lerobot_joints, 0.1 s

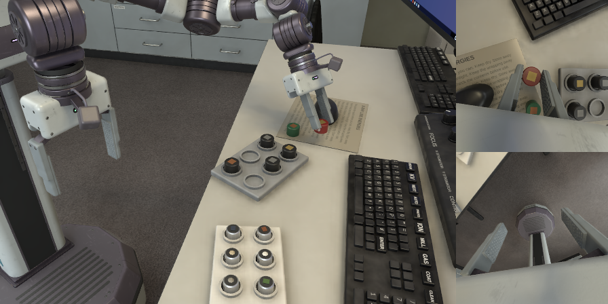R joints 118 16 -111 97 -74 24 169, 513 -85 178, 0 0 -100, 0 -100 0, 104. L joints 53 47 -24 61 -73 -26 59, 675 434 54, 55 -16 -82, -28 -96 0, 31. Torso joints 687. Camera 1004 -356 579, -50 64 -59, 79 61 0
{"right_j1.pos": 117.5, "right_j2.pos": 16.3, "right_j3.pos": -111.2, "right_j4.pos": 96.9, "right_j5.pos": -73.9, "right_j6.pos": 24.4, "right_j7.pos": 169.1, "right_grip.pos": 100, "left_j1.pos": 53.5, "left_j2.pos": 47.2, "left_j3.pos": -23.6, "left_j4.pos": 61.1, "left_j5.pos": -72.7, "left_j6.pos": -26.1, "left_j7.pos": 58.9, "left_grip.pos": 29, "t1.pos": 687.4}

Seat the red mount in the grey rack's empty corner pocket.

{"right_j1.pos": 117.5, "right_j2.pos": 16.3, "right_j3.pos": -111.2, "right_j4.pos": 96.9, "right_j5.pos": -73.9, "right_j6.pos": 24.4, "right_j7.pos": 169.1, "right_grip.pos": 100, "left_j1.pos": 56.8, "left_j2.pos": 48.1, "left_j3.pos": -29.7, "left_j4.pos": 68.8, "left_j5.pos": -76.5, "left_j6.pos": -22.6, "left_j7.pos": 65.7, "left_grip.pos": 22, "t1.pos": 687.4}
